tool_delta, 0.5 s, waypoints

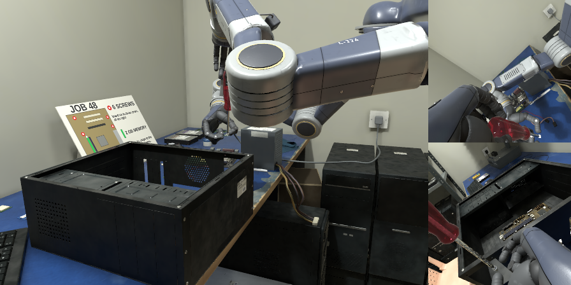R 35 216 944, 51 49 -70, -85 22 -47, 7, tips 17 31 106, 18 63 108, 6 44 74, -10 40 66, -21 39 59. L 41 44 886, -12 94 32, -26 28 -92, 23, tips 15 -29 124, 22 -66 124, 3 -67 125, -13 -62 121, -28 -65 109. Base. Camera 411, 0 24 97, 100 2 0

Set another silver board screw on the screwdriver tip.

R500500498i499501500m500500500r500500500l500500500 L500506477499499497485t503462482i498521492m502517492r500500500l500499500 B500500500
